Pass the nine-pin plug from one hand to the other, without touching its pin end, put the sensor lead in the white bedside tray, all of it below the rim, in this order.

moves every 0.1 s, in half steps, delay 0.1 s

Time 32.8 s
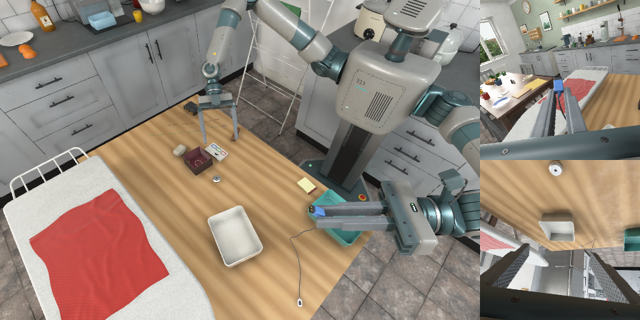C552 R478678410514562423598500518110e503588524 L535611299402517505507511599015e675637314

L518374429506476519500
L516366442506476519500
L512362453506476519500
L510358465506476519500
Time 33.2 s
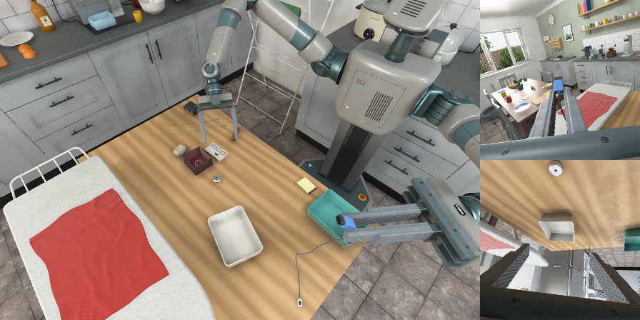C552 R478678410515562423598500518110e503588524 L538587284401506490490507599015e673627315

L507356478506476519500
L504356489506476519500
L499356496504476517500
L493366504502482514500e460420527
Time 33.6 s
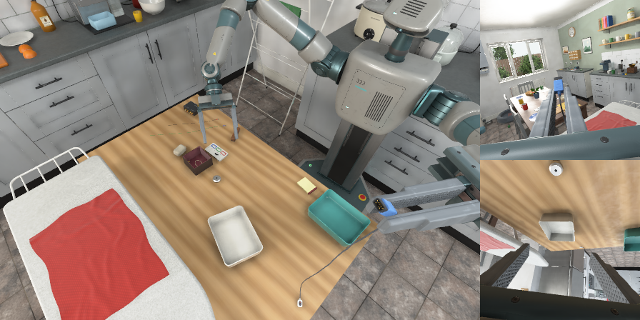C552 R478678410514562423598500518110e503588524 L539566280402497478478503598015e670617318

L485384513502488509500
L476412521
L470442526
L459468532498498501500
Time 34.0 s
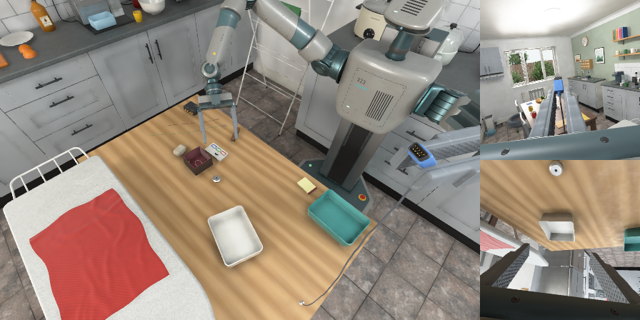C552 R478678410515562423598500518110e503587524 L536546282405492470470499595015e663604322

L450486537
L440494547
L434496552
L425498557
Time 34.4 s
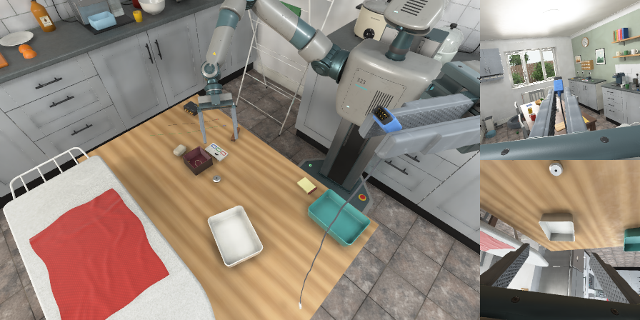C552 R478678410515562423598500518110e503587524 L527542288405492470470500595015e656600326

L422498559
L416500562
L416498565
L416498565
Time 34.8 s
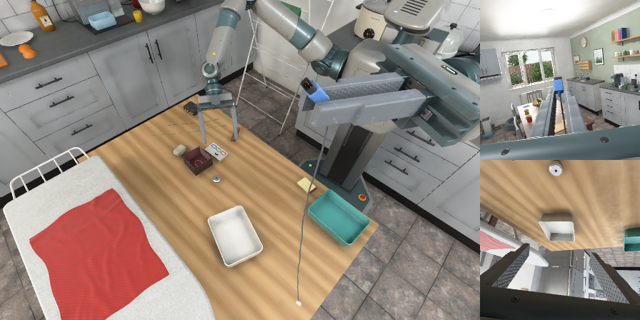C552 R478678410515562423598500518110e503587524 L511542299405492470470500595015e642597332

L417498563
L422498559
L426498555
L434496552
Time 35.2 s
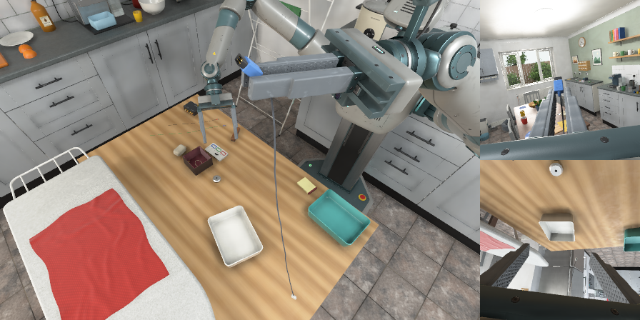C552 R478678410515562423598500518110e503587524 L498542308405492470470500595015e633595338

L440496547
L450498540
L461498534
L470498526
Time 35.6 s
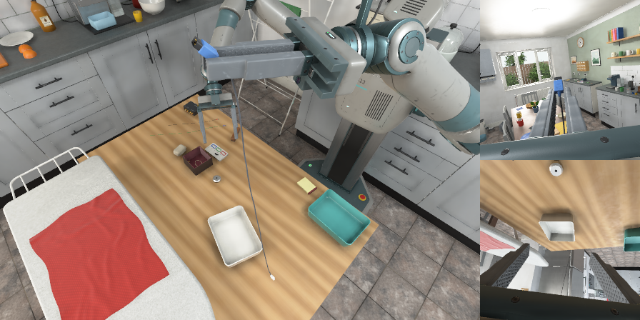C552 R478678410515562423598500518110e503587524 L487542316405492470470500595015e622593346

L477498520
L485498516
L491498511
L498498507
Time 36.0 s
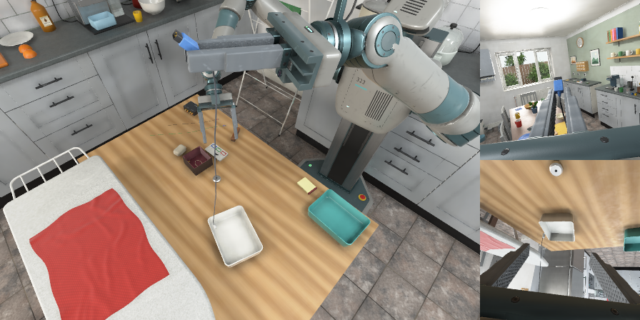C552 R478678410515562423598500518110e503587524 L481542320405492470470500595015e617593351

hold
hold
hold
hold
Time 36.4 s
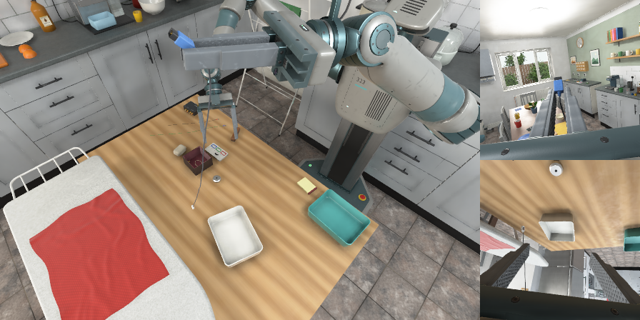C552 R478678410515562423598500518110e503587524 L480542321405492470470500595015e616593352

hold
L505500503
hold
L507500502
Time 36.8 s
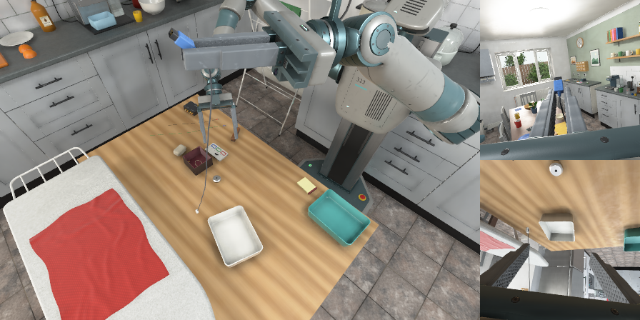C552 R478678410515562423598500518110e503587524 L480542321405491470470500595015e616593352

hold
hold
hold
hold
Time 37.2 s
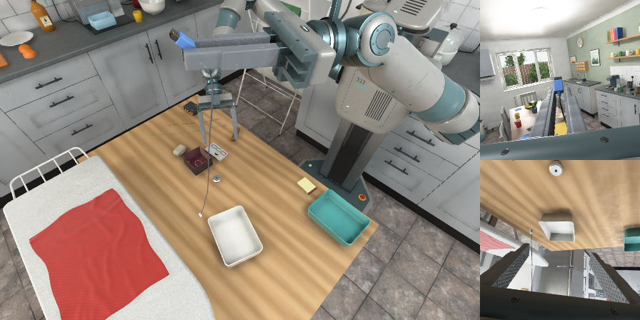C552 R478678410515562423598500518110e503587524 L480542321405492470470500595015e617593351

hold
hold
hold
hold
